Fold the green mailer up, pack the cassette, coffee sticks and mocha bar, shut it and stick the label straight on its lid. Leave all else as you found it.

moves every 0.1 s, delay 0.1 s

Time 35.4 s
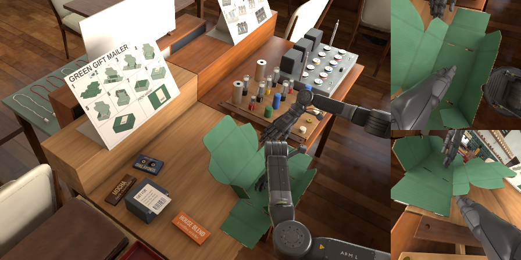C544 R590772512492600495419491442029t556604574i526643597m504653602r482645597l461623586e670717486 L572753425529576442522436427030t555396574i527357597m505346601r483358601l461377585e558704357

R507480469500496500500e530500510 Lm497503503
R516476466500499500500i501501499
R518479459500505500500 Lm497502503
R514485449499514500500 Lm497502503
R506490442499522500500i502501498
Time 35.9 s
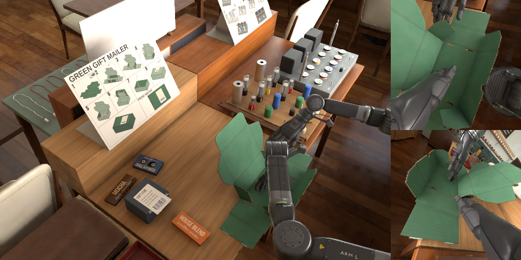C544 R595764495493600496418492444029t556604574i525643598m504653602r482645597l461623586e687719490 L572753426529576442522436427030t555396574i527357597m504346601r483358601l461377585e558704357

R492499440499529500500e522508498 Lm497504505
R481505442499533500500e501525489
R472512450499533500500m502501499e483537481 Lm498505506
R470518460499531501500m502501499e474539477
R483512486500514500500i499500501
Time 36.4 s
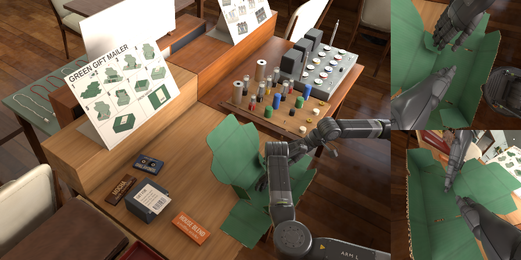C544 R589766469491600499401491489030t556604574i527644596m504653602r482645597l460623586e695727487 L572753425529576442522436427030t555396574i527357597m504345601r483358601l461377585e558704357

R507498515500490500500
R525485542500471499500m501500500 Lm497506506
R529486554500465500500
R525490558499466500500
R528494547499475501500m499500500 Lm497506507
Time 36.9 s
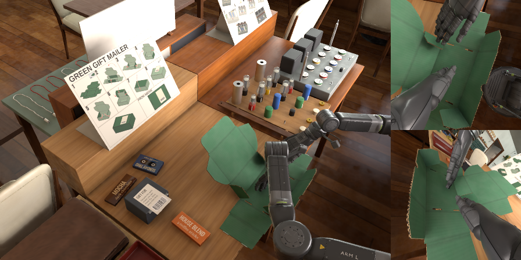C544 R595764480492600498407492465030t556604574i526644597m505654601r482645597l460623586e697724488 L572753426529576442522436427030t555396574i527357597m504346601r483358601l461377585e558704357

R537495531 Lm498506507
R550496506499503501500
R559495488499513500500 Lr500501500
R563495476499516501500 Lm497505505r500497496
R562498474499513501500
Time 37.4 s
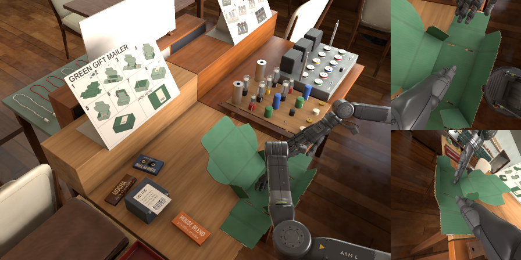C544 R617762488490599496409489459030t556604574i526644597m505654601r482645597l460623586e714718490 L572753426529576442522436426029t555396574i527357597m504346602r483360603l461377585e558704357

R559503474499508502500 Lm498505505
R556507475499505501500 Lm498506506
R541513472
R522519469499500498500
R503524465500499497500 Lm499507508
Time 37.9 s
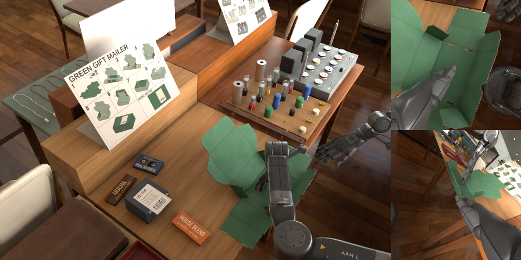C544 R643764475487599497406487470030t556604574i526644597m505654601r482645597l460623586e743695484 L572753425529576442522436427030t555396574i527357597m504345600r483358601l461377585e558704358

R492524464501499496500
R480514470501499497500 Lm499508508
R472501481
R468488505500495499500e476524507 Lm498508508
R467482527500488499500
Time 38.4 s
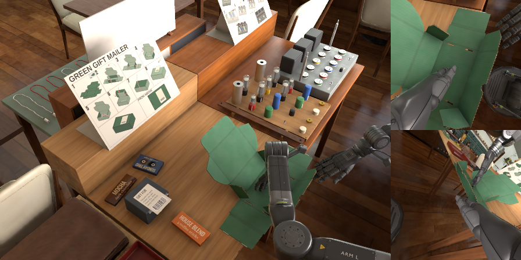C544 R637771462491600497406491468030t556604574i526644597m505654601r482645597l460623586e738706485 L572753425529576442522436427030t555396574i527357597m504346601r483358601l461377585e558704357

R464481540500478500500
R460483538499470500500r499500500 Lm498508509
R454490526498467502500
R450497513497468503500m499501499r499501499
R453507496496475505500
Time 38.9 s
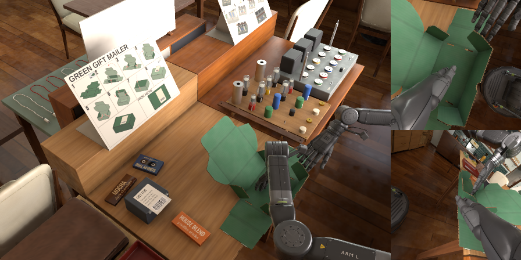C544 R619764477492599493427489433029t556604574i526644597m506652603r482644598l460623586e717718489 L572753426529576442522436427029t555396574i527357597m504346602r483358601l461377585e558704358

R462514483496483504500m498502498 Lm499508508
R479521476497489503500
R494523476499492501500i501500500 Lr500501500
R501511492500498500500i501500500r501500500 Lr499497496
R500494510501503500500i501500500m501499500
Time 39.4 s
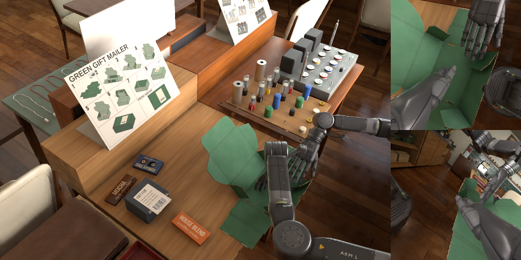C544 R607771468490598485446482418030t556604574i526644596m504654601r482645597l460623586e697728486 L572753426529576442522436426029t555396574i527357597m505347602r483360603l461377585e558704357

R507483521502511499500
R520483519503516497500i501499500 Lm498508508
R536486513504522496500e555477506 Lr500497496
R545489507505526495500e564471503 Lm497507507
R536493502503520496500e550474501
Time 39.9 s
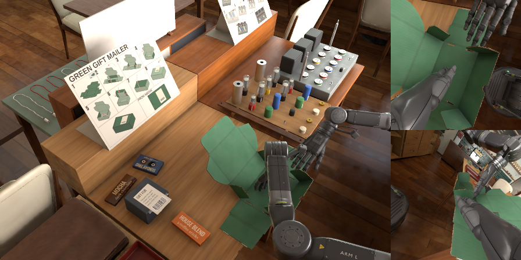C544 R616765476491599492428487432029t556604574i527643597m505653601r483645597l460623586e708723488 L572753426529576442522436426029t555396574i527357597m505347602r483358601l461377585e558704357

R517497499501510498500
hold
hold
Lm498508508
hold
